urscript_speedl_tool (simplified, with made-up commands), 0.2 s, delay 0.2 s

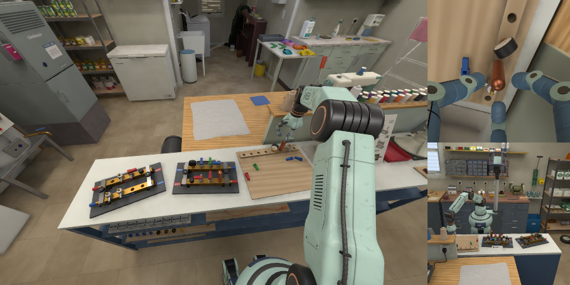R 403 564 574, 0 100 0, 9 0 100, 35, tips 0 -26 147, 22 13 147, -22 13 147. Base. Head -6 47. Camera 715, 0 73 68, 100 0 0

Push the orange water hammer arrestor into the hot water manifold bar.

speedl(in_tool([-0.006, 0.002, 0.010, 0.00, 0.00, 0.00]), a=5)
rq_move(193)
set_thumb([0.000, 0.000, 0.000])
set_index([0.000, 0.000, 0.000])
set_middle([0.000, 0.000, 0.000])
set_base([0.000, 0.000, 0.00])
set_head([0.00, 0.00])
